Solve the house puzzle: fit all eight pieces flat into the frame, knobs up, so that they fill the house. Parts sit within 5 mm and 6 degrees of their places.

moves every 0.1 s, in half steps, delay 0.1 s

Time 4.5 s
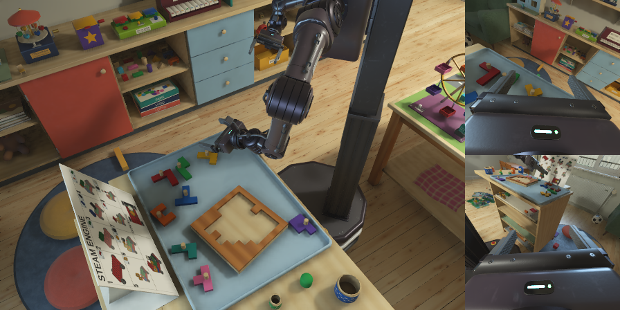C547 R523726602461530413409477533110e610668638 L469721481429537560558483580110e525629408

L495502503
L490506511498498498500
L483512516499498496500
L474516520499498494500
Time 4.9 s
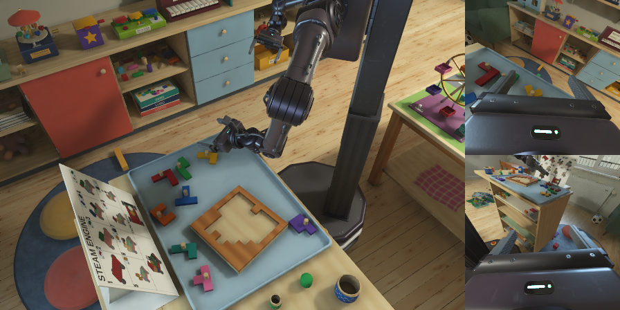C547 R523726602461530413409477533110e610668638 L467723483429538559557483580110e526631408

L466516523497496491500e510526502
L459516526495494491500e518530499
L456516523494494489500e518536503
L448512518492492489500e517538505
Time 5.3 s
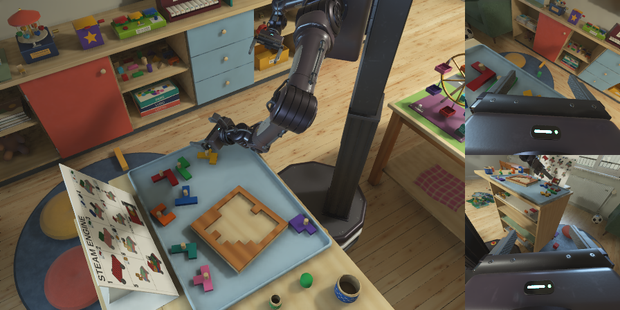C547 R522726602461530413409477533110e610669638 L457727489429545555553481583110e529638409

L444510509490490488500e517540507
L441504499490490488500e521542507
L443498487488488486500e525544510
L448496471486486486500e526546512
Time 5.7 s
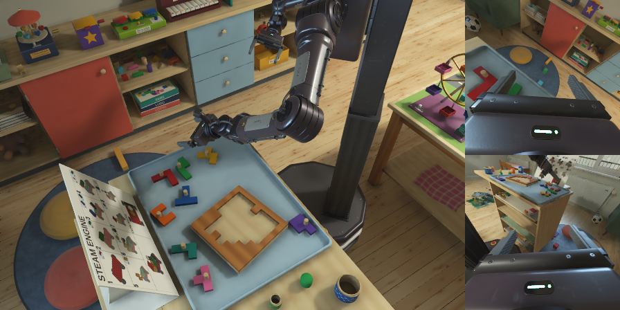C547 R522726602461530413409477533110e610668638 L445728490430554546545483588110e533645410

L452494456486484484500e526546514
L461490441486484484500e526542514
L471488428486484484500e528542517
L485490419487482482500e527540519
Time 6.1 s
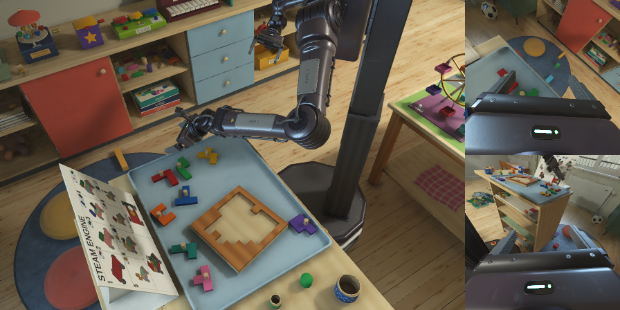C547 R522726602461530413409477533110e610668638 L435727479432566532532489594110e539654412

L496490412487482482500e525538520
L508492410487484482500e523534520
L518494414489486482500e521532520
L525496419491486482500e519528517
